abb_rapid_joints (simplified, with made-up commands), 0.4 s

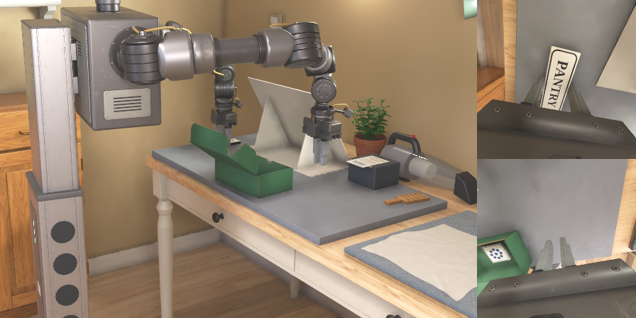R joints 95 13 -113 71 -70 12 -45, 611 -160 156, 0 0 -100, 24 -97 0, 15. L joints 83 38 -126 48 -54 21 -60, 592 512 36, 0 0 -100, 19 -98 0, 45. Torso joints 773. Base. Camera -375 -1782 733, 39 87 -29, 91 -41 1
T_ROB_R: MoveAbsJ [95.2,12.7,-113.5,71.1,-70.5,11.8,-44.7], v10, fine, tool0;
T_ROB_R: g_MoveTo 15.0;
T_ROB_L: MoveAbsJ [83.0,38.2,-125.9,48.3,-54.3,20.9,-60.2], v10, fine, tool0;
T_ROB_L: g_MoveTo 44.5;
Set_torso [773.3];
Set_base [0.0,0.0,0.0];

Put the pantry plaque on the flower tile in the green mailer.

T_ROB_L: MoveAbsJ [82.9,38.1,-125.9,48.0,-54.3,21.2,-60.3], v10, fine, tool0;
T_ROB_L: g_MoveTo 34.2;
